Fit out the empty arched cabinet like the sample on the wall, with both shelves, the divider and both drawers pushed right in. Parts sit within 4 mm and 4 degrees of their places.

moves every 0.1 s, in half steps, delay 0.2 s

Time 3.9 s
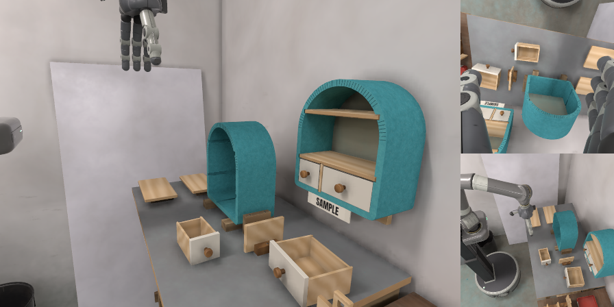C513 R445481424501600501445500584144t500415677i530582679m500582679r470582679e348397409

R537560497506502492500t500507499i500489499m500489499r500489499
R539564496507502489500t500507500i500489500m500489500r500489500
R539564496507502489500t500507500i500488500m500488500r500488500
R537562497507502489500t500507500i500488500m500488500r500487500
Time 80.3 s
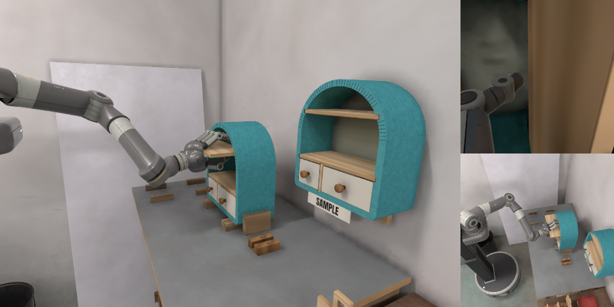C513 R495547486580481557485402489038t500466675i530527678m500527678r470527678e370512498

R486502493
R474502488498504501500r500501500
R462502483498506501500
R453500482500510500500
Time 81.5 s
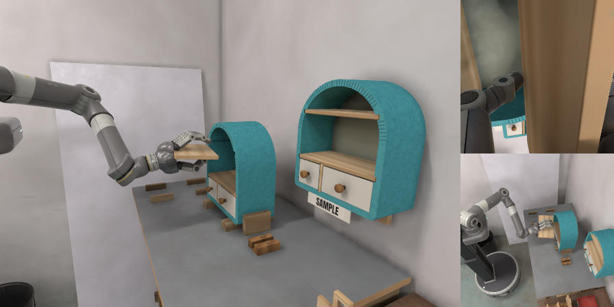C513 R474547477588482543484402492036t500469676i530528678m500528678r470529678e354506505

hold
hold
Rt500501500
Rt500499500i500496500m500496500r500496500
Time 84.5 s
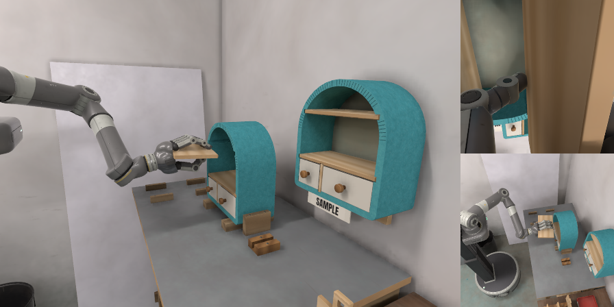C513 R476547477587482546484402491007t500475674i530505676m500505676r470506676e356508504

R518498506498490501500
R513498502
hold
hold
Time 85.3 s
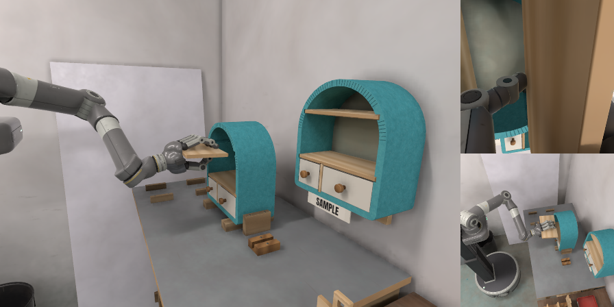C513 R480547478584482552485402491007t500475674i530505676m500505676r470506677e360511502

R498494501506498498500
R500496503506498498500
R504498505
R508498504
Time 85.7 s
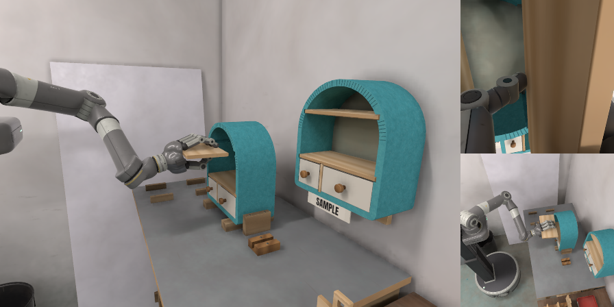C513 R480546479582478553483402486007t500475674i530505676m500505676r470506677e361512502

R511496504
R511496507
R509498508
R508500506
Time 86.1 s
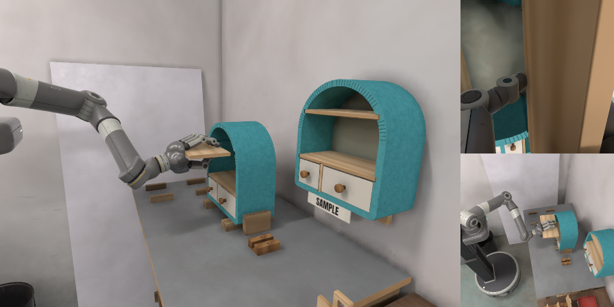C513 R482545480582478553483402486007t500475674i530504676m500505676r470506677e362512501

R507500505
R505498503500500503500
R505498503500498503500
R508498504500496500500
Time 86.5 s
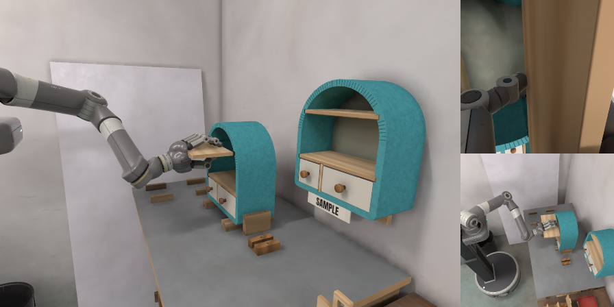C513 R484545482582479553484402486007t500475674i530504676m500505676r470506677e362511501

R513500502500494500500
R513500502501492502500
hold
R500498500498498501500
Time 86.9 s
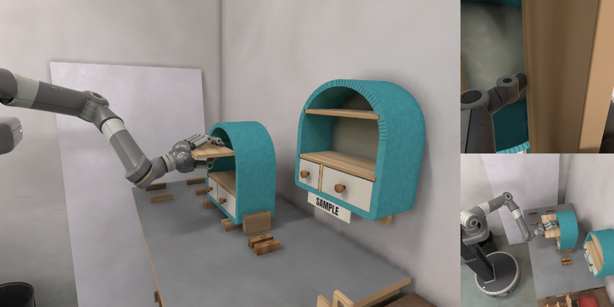C513 R486545482580478556484402485007t500475674i530504676m500505676r470506677e365513500

Rr500488494
hold
R503500500
R507498502
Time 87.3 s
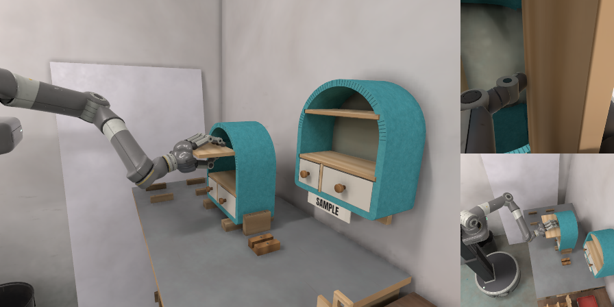C513 R486545482579479557485402485007t500475674i530504676m500505676r470506676e366513499

R515498506500500500500
R521498509
R521498509
R521498509500500500500
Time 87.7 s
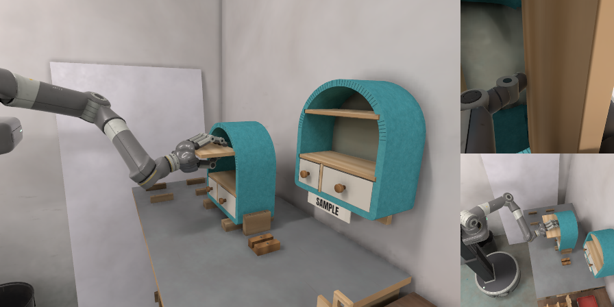C513 R489545483579479557484402485007t500475674i530504676m500505676r470506676e367513499

R521498509
R521498509e506508495
R516498507e506506495
R510498505
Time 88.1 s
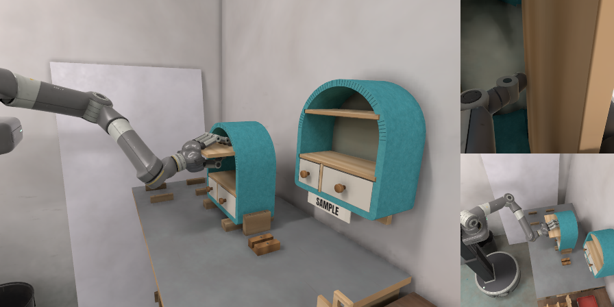C513 R494545485579478557484402485007t500475674i530504676m500505676r470506676e369513497

R503498500
hold
hold
R499498498500498500500
R499500498t500515495i500492497m500492497r500491497
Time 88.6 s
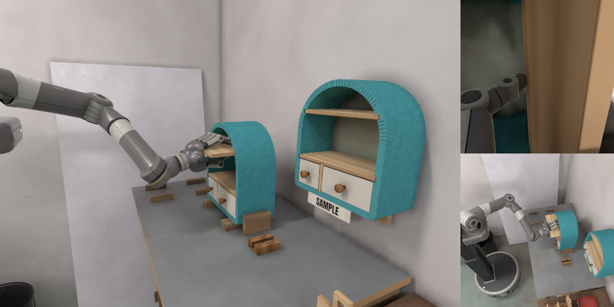C513 R495545486579478557484402485007t500475674i530504676m500505676r470506676e370513497

Rt500505499i500497499m500497499r500497499
Rt500499500i500501500m500501500r500501500
Rt500498500i500502500m500502500r500502500
Rt500497500i500503500m500503500r500503500
Rt500496500i500504500m500504500r500504500
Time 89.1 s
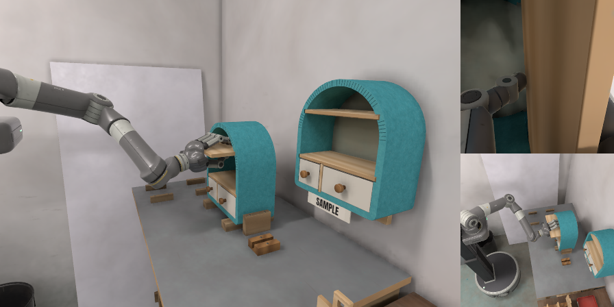C513 R495546486579478558484403485010t500473675i530505677m500506677r470507677e370514497

Rt500489501i500517501m500517501r500517501
Ri500518501m500518501r500517501
Rt500495501i500516501m500515501r500514501
Rt500501500r500507500
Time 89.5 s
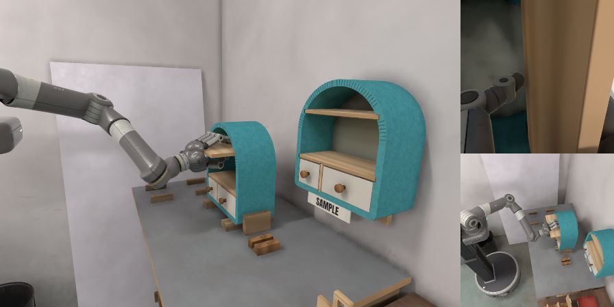C513 R495545486579478558484403485026t500467675i530515677m500516677r470517678e370514497

Rt500504500
R497500503500506503500t500506500
R491504505498512504500i500501500m500501500r500501500
R484504503497514505500
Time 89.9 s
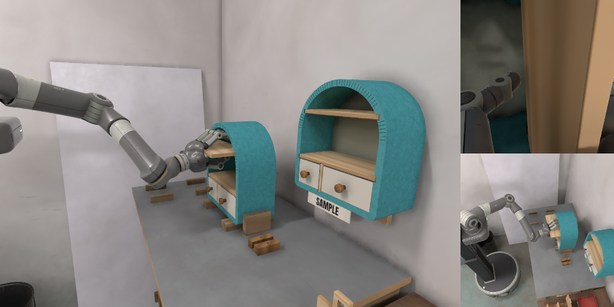C513 R495546486579478557484403485038t500466676i530527678m500527678r470527678e369513498

R480506504497516505500
R477504501498516504500
R473504496500514503500
R477502491500510500500
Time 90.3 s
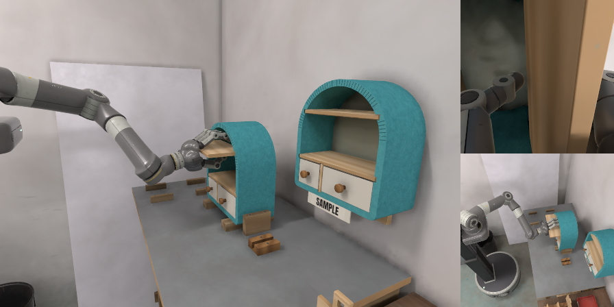C513 R491547487585481549486402488035t500470676i530528678m500527678r470527678e362508502

R479502491500508500500
R489500496
hold
hold
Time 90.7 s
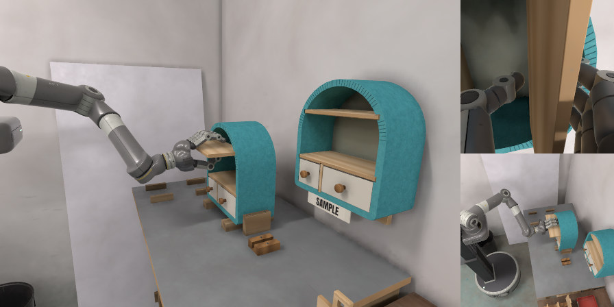C513 R487547485588482543485402489035t500470676i530528678m500527678r470527678e358506504

hold
R492500496
R482500491498502501500
R473498484497504500500
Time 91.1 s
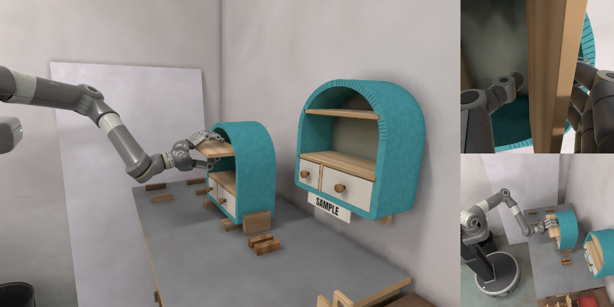C513 R486547485589482543485402489035t500470676i530528678m500528678r470527678e358506504

R465498480497504500500
R461500478497504500500
R462498480499504498500
R470498483499504498500
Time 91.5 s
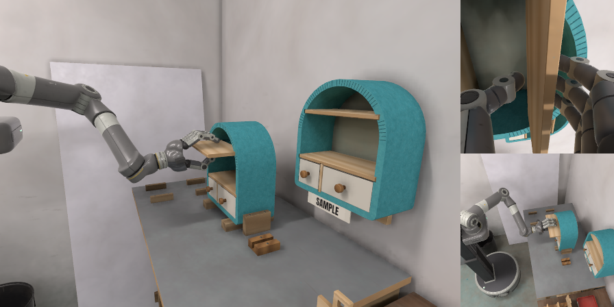C513 R480547481590483541486401491035t500470676i530528678m500528678r470527678e353505506

R481500487
R492500494499502498500
hold
hold
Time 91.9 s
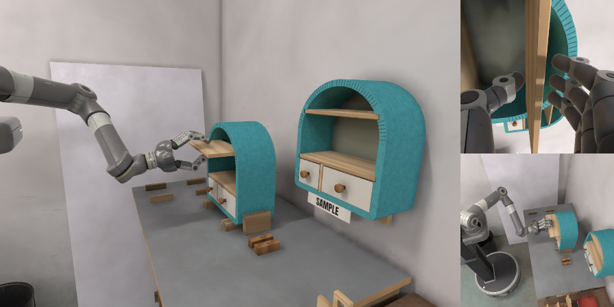C513 R474547478591483539485401493035t500470676i530528678m500528678r470527678e349505506

R500500500
Rt500503500i500496500m500496500r500496500
Rt500504500i500495500m500495500
Rt500504500i500495500m500495500r500495500
Rt500504500i500495500m500495500r500495500
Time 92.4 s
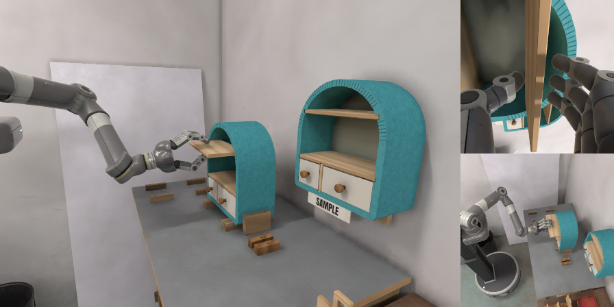C513 R474547478591483539484401493032t500471676i530526678m500526678r470526678e349505507

Rt500504500i500495500m500495500r500496500
Rt500504500i500495500m500495500r500495500
Rt500504500i500495500m500495500r500495500
Rt500504500i500495500m500495500r500495500
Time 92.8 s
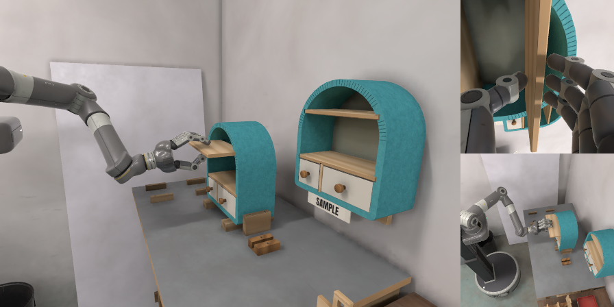C513 R474547478591483539484401493021t500476675i530520678m500520678r470520678e349505507

Rt500504500i500495500m500495500r500495500
Rt500499500i500495500m500495500r500495500
Ri500495500m500495500r500495500
Ri500495500m500495500r500495500
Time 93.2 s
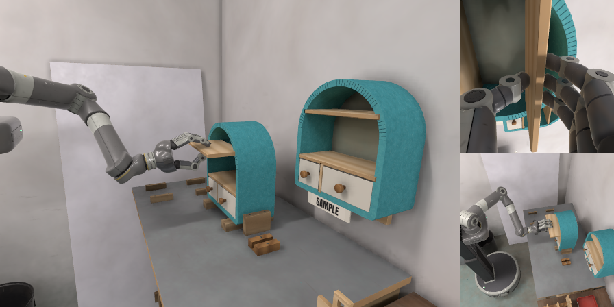C513 R474547478591483539484401493012t500479676i530514678m500514678r470515678e349505506

Ri500495500m500495500r500495500
Rt500501500i500499500m500499500r500500499
Rt500510497i500496498m500496498r500497498
Rt500520492i500491495m500491495r500492496
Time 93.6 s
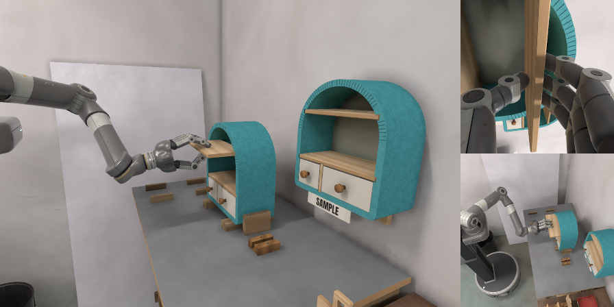C513 R474547478591483539484401493010t500477676i530510679m500510679r470510678e349505507

Rt500525489i500488494m500487494r500488495
R500500497500496500500i500488494
R502498496500494500500i500487494m500487494r500488495
R509498498500494500500
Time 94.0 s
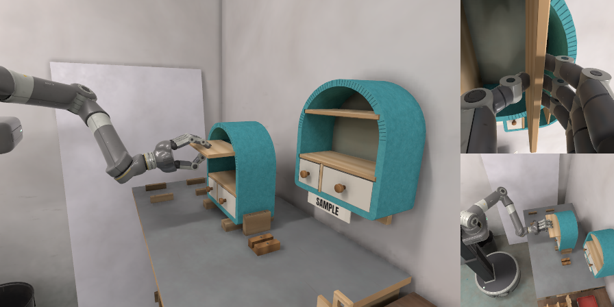C513 R474547478590483540484401493006t500480675i530509678m500509678r470509677e350506506

R517498501500494500500
R526498509
R534498516
R541500520
